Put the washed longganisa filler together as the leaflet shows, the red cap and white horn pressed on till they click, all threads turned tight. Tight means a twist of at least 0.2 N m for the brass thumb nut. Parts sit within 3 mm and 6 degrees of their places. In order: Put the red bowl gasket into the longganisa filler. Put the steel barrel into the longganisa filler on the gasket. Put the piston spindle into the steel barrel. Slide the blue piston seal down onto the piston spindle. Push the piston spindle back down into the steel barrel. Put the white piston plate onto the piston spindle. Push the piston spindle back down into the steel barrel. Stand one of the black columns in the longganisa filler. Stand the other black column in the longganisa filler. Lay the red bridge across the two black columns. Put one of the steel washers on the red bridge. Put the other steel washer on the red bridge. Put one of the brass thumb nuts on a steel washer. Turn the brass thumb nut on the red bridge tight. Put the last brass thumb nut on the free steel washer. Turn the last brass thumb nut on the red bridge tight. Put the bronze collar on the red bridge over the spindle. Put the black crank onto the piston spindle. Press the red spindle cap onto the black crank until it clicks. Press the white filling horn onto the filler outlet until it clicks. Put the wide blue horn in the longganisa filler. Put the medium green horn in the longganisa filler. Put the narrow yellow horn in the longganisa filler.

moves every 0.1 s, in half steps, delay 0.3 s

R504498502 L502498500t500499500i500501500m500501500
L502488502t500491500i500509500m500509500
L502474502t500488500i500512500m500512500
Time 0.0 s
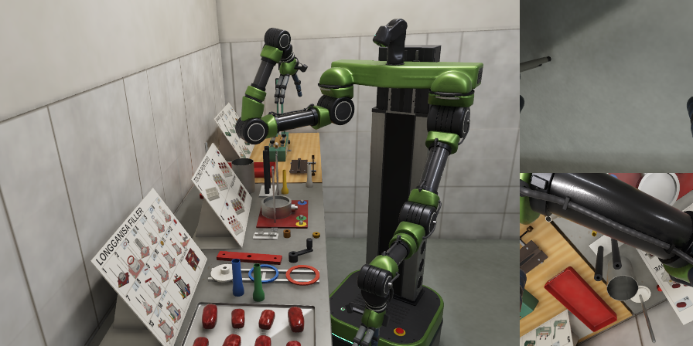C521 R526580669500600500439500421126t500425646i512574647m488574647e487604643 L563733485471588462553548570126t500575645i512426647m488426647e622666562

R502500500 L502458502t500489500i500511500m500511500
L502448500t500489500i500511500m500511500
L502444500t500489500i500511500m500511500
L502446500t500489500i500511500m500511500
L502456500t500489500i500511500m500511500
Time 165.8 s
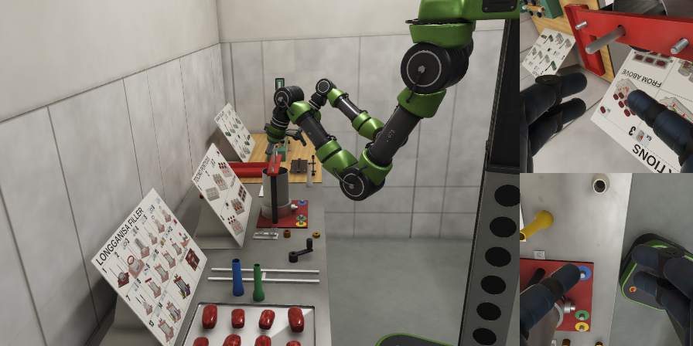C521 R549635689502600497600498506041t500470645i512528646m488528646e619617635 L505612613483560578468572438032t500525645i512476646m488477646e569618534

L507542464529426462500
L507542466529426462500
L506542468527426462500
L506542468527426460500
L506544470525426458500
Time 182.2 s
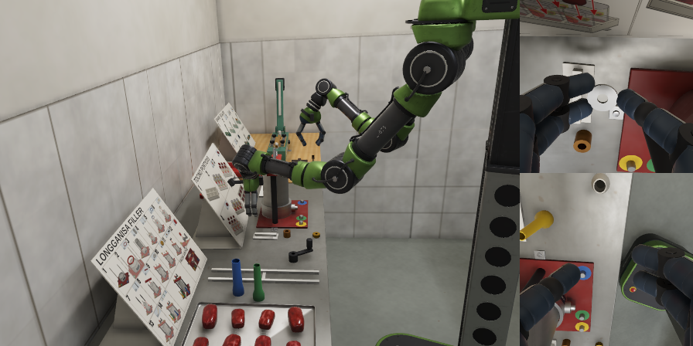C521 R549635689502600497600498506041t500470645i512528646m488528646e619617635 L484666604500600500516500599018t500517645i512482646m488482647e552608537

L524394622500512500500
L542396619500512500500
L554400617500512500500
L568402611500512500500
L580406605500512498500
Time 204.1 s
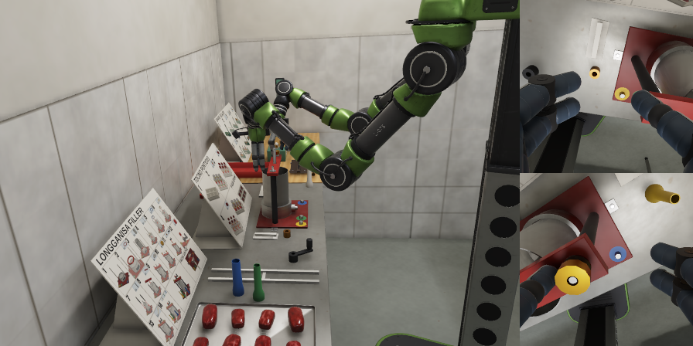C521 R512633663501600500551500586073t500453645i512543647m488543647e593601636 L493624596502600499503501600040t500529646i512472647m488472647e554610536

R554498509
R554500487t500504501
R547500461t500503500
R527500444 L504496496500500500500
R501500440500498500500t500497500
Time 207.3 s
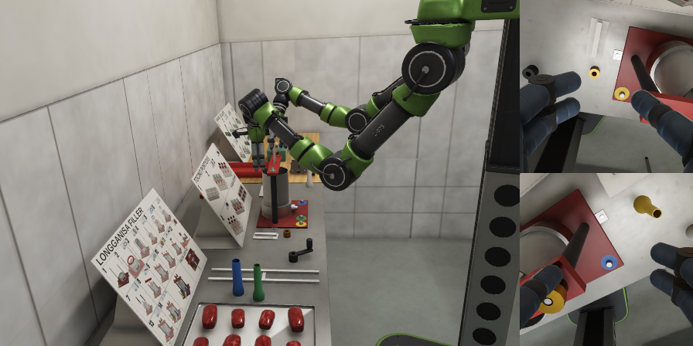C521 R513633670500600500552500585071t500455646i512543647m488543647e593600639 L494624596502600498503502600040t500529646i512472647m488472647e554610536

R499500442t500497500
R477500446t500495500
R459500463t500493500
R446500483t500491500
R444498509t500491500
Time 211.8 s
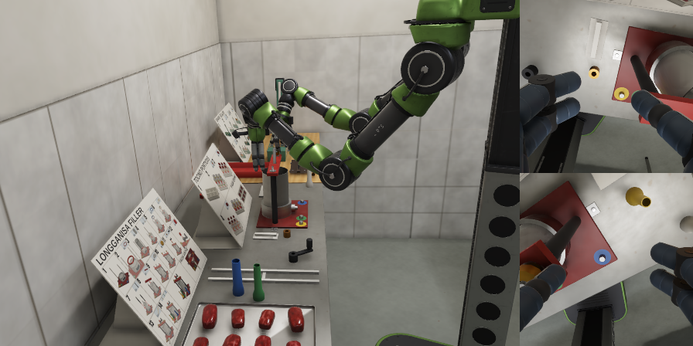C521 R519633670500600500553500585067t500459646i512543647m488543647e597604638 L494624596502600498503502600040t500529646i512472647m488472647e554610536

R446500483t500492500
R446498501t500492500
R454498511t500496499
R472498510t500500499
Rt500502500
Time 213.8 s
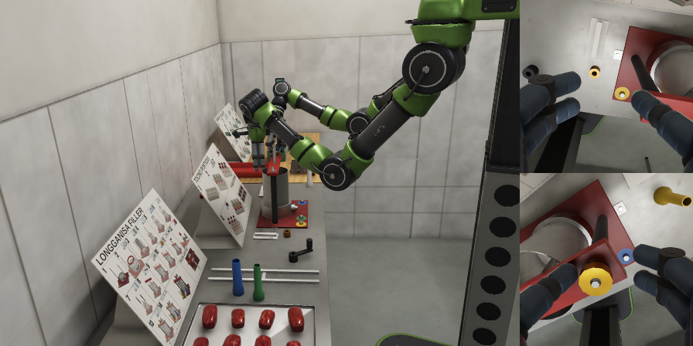C521 R510633658500600500552500585043t500469645i512529646m488529647e592602633 L494624596502600498503502600040t500529646i512472647m488472647e554610536

Rt500492503i500500502m500505502
Ri500496501
Ri500495500
Ri500495500m500501500
Ri500495500
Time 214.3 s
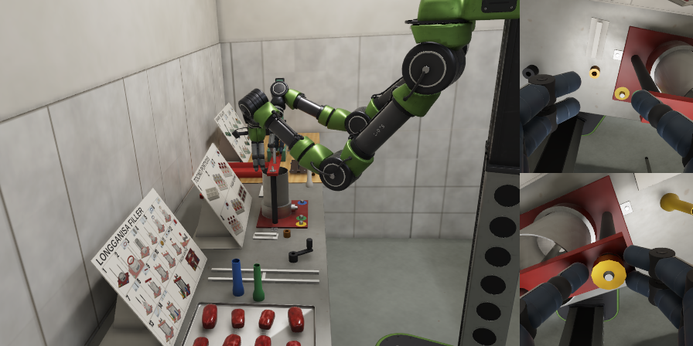C521 R510633656500600500538500593028t500477645i512522647m488523647e590601633 L494624596502600498503502600040t500529646i512472647m488472647e554610536

Ri500495500
Rt500506498i500496498m500496499
Rt500516495i500489495m500488497
Rt500524490i500482491m500481493
Rt500521491i500481492m500483494
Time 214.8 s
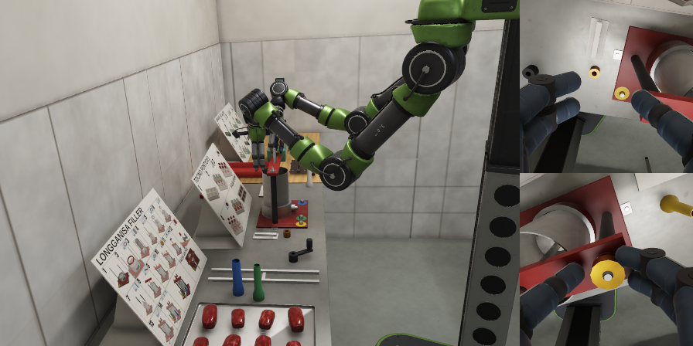C521 R510633657500600500537500593029t500474645i512516647m488524646e590600634 L494624596502600498503502600040t500529646i512472647m488472647e554610536

R502496496500506500500t500515495i500483494m500489497
R502496498500536500500t500512497i500485495m500491498
R502496498500572500500t500512496
R502498498500600500500t500514494i500483493m500488496
R502498498500614500500t500517493i500482492m500486495
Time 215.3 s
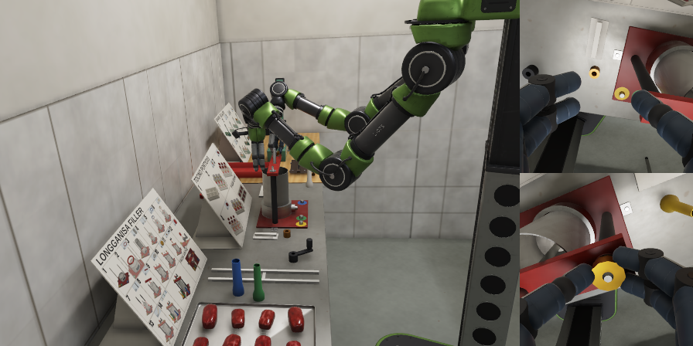C521 R510633657500600500538500592016t500482643i512514646m488517645e590600634 L494624596502600498503502600040t500529646i512472647m488472647e554610536

R500498498500618502500t500520491i500480491m500484494
R500498496500620502500
R500498496502620502500
R500496496502614502500t500519491
R500496496502584502500
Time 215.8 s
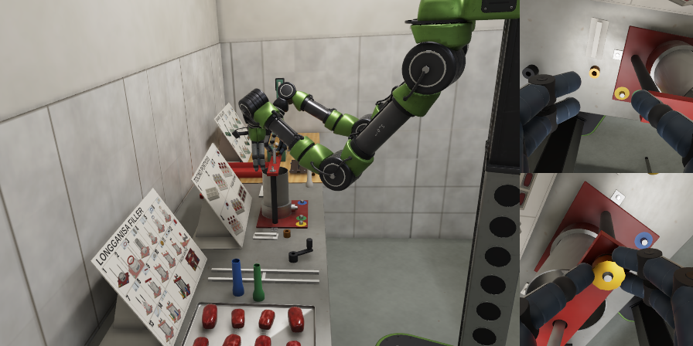C521 R510633657501600500587499548015t500483643i512513646m488517645e596607629 L494624596502600498503502600040t500529646i512472647m488472647e554610536

hold
R498496496500522502500
hold
hold
hold
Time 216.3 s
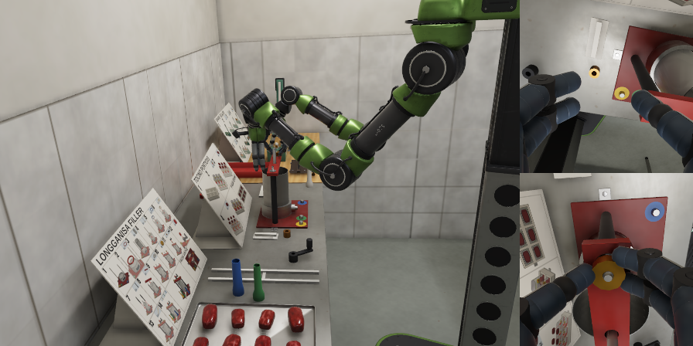C521 R510633657501600500599499490015t500483643i512513646m488517645e600612624 L494624596502600498503502600040t500529646i512472647m488472647e554610536

Rt500514494i500484493m500488495
Rt500505498i500495498m500496499
Rt500499500i500501500m500501500
Rt500498500i500502500m500502500
R500498496t500497500i500502500m500502500
Rt500497500
Rt500499500
Rt500501500
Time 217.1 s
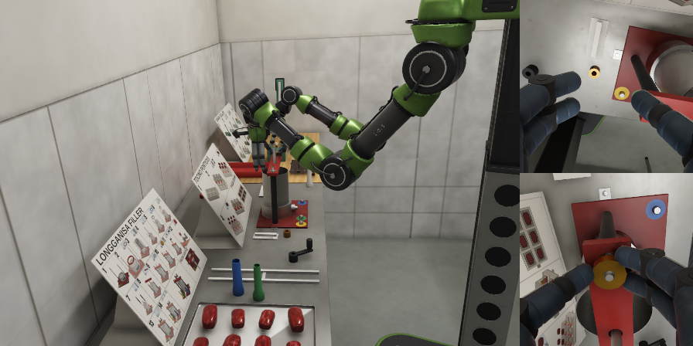C521 R510633657500600499599500488019t500481643i512516647m488520646e600612624 L494624596502600498503502600040t500529646i512472647m488472647e554610536

R502498498502492500500t500502500i500499499
R502498496500456500500
R502498496500414500500
R502498498500380500500
R502498498500362500500
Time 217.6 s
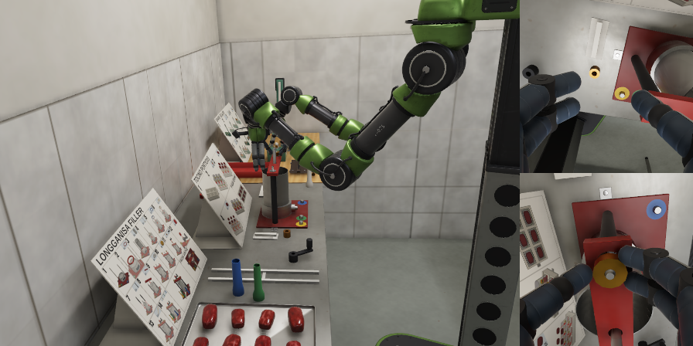C521 R509633657500600500600500491022t500481643i512518647m488521646e600612623 L494624596502600498503502600040t500529646i512472647m488472647e554610536

R502498500498356502500i500498499
R500496498498362502500t500495502i500500499m500498501
R500496498498398502500i500501500m500497501
R502496498498442502500
R502496498i500502501m500495500
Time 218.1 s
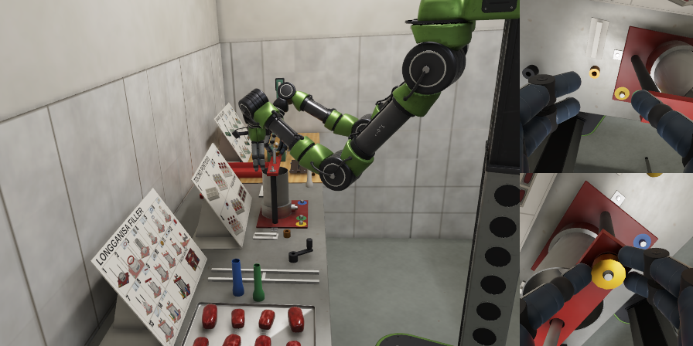C521 R510633657501600501575499566022t500480643i512517646m488521646e596607629 L494624596502600498503502600040t500529646i512472647m488472647e554610536

Rm500495500
Rm500499499
Rt500509497i500493498m500493497
Rt500519493i500485495m500486494
Rt500525489i500480492m500480492
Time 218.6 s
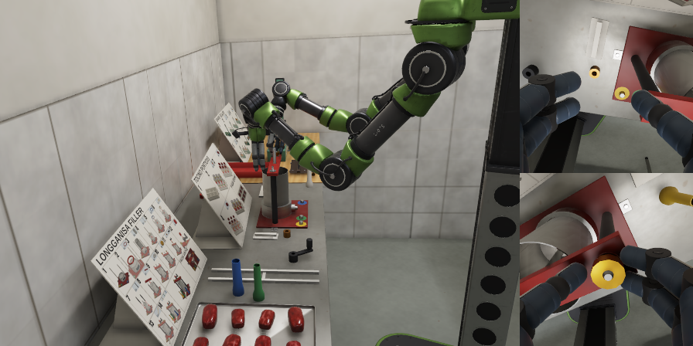C521 R510633657500600500548500588026t500476645i512520647m488517647e592602633 L494624596502600498503502600040t500529646i512472647m488472647e554610536

Rt500519492i500486494m500482493
R502498498500506500500t500515494i500489496m500484494
R502498498500532500500t500517493i500487495m500482493
R502498498500564500500t500520492i500485494m500480492
R502498498500590500500t500521491i500484494m500479491
R502498498500604500500
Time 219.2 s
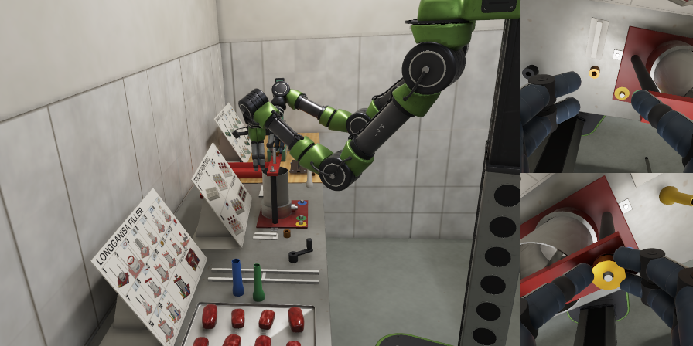C521 R510633657500600500549500587016t500482643i512514645m488516646e592602633 L494624596502600498503502600040t500529646i512472647m488472647e554610536

R502498498500608502500
R502498498500610502500
R502498496500610502500
R500496494500604502500i500488495m500477491
R500496492502576502500
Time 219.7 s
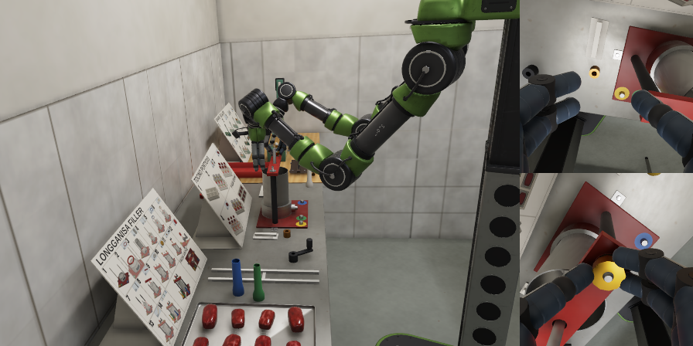C521 R510633657501600500590499543015t500482643i512512645m488516646e598609628 L494624596502600498503502600040t500529646i512472647m488472647e554610536

R498496492502544502500
Ri500489495m500475489
hold
hold
hold
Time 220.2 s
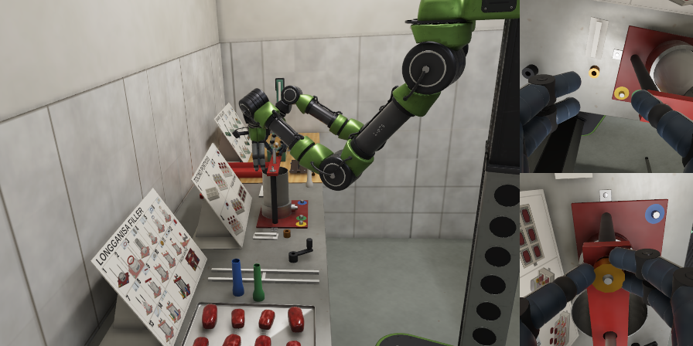C521 R510633658500600500600500491014t500483643i512511645m488518647e600612624 L494624596502600498503502600040t500529646i512472647m488472647e554610536

R500498496 L508488476504496506500
R500498500500502500500t500515494i500492497m500480492 L517476452510492512500t500498500i500501500m500501500
Rt500505498i500497499m500493498 L531456414520486526500i500502500m500502500
R500494498t500499500i500501500m500501500 L544442387527480536500i500501500m500501500
R500480498t500498500i500502500m500501500 L550432371533474545500i500501500m500502500
